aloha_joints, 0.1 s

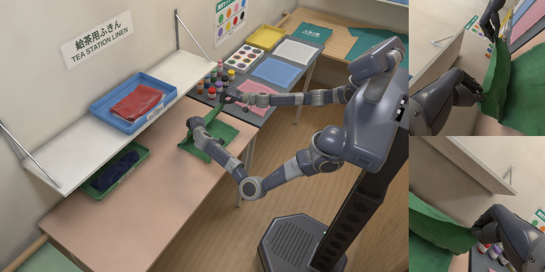R joints 33 49 -77 76 -20 -36 73, 704 -119 169, 63 7 -77, 77 4 64, 0, tips 15 40 124, 20 52 126, 4 49 126, -13 47 122, -28 49 109. L joints 32 52 -55 57 91 -38 -79, 711 130 160, 57 -20 -80, -39 79 -47, 0, tips 15 -40 126, 24 -53 126, 4 -54 126, -13 -46 121, -27 -49 109. Torso joints 670. Base. Camera 32 1039 1279, 39 -57 -72, -83 -56 0
[0.551, 0.907, -0.965, 0.997, 1.591, -0.658, -1.385, 0.00, 0.015, -0.040, 0.126, 0.024, -0.053, 0.126, 0.004, -0.054, 0.126, -0.013, -0.046, 0.121, -0.027, -0.049, 0.109, 0.581, 0.850, -1.349, 1.325, -0.348, -0.620, 1.270, 0.00, 0.015, 0.040, 0.124, 0.020, 0.052, 0.126, 0.004, 0.049, 0.126, -0.013, 0.047, 0.122, -0.028, 0.049, 0.109, 0.670, 0.000, 0.000, 0.000]

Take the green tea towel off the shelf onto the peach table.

[0.582, 0.891, -0.997, 1.031, 1.549, -0.683, -1.330, 0.00, 0.019, -0.073, 0.110, 0.020, -0.036, 0.118, 0.005, -0.043, 0.122, -0.013, -0.046, 0.121, -0.027, -0.049, 0.109, 0.604, 0.799, -1.363, 1.360, -0.383, -0.644, 1.265, 0.00, 0.019, 0.069, 0.111, 0.020, 0.033, 0.118, 0.005, 0.040, 0.121, -0.013, 0.048, 0.122, -0.028, 0.049, 0.109, 0.670, 0.000, 0.000, 0.000]
